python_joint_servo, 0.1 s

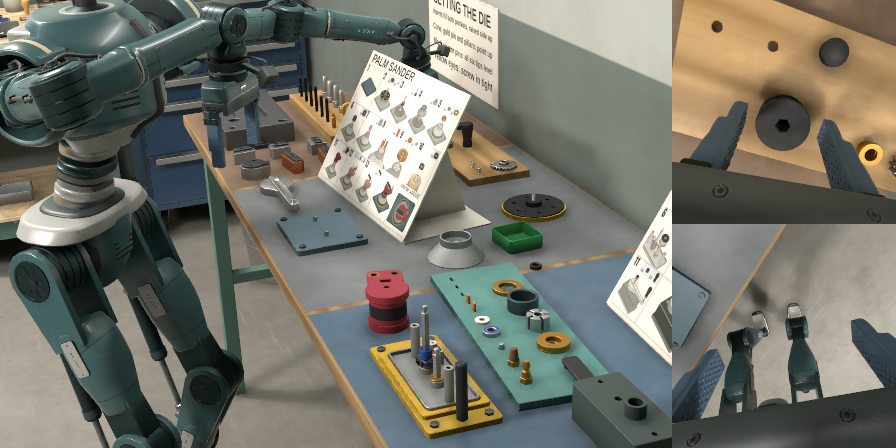R joints 106 41 -87 113 -74 97 -107, 392 -139 263, 0 0 -100, 0 -100 0, 110. L joints 71 71 -84 37 -86 66 12, 423 731 53, 14 15 -98, 71 -70 -1, 62. Torso joints 443. Base. Camera 1249 -1615 832, -39 84 -39, 92 40 -6
right.servo_j([1.849, 0.717, -1.524, 1.967, -1.285, 1.699, -1.868])
right.gripper.move(0.110)
left.servo_j([1.234, 1.236, -1.474, 0.646, -1.508, 1.147, 0.202])
left.gripper.move(0.062)
torso.move(0.443)
base.move(0.000, 0.000, 0.000)

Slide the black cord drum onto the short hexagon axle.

left.servo_j([1.222, 1.229, -1.473, 0.636, -1.501, 1.137, 0.198])
